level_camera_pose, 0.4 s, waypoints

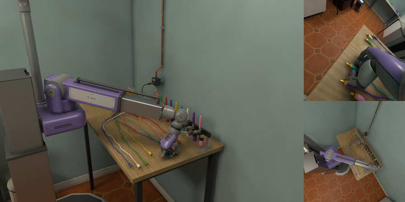R 102 743 1082, 18 98 11, -85 21 -48, 5, tips 17 30 104, 18 64 104, 6 36 86, -9 32 79, -18 32 70. Base. Camera 742, 0 36 93, 100 0 0
R525686520518598511415521452005t500500500i500500500m500500500r500500500l500500500 B500500500

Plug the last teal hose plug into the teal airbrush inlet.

R526687520519598511415522452000t500505500i500497501m500500499r500500499l500500501
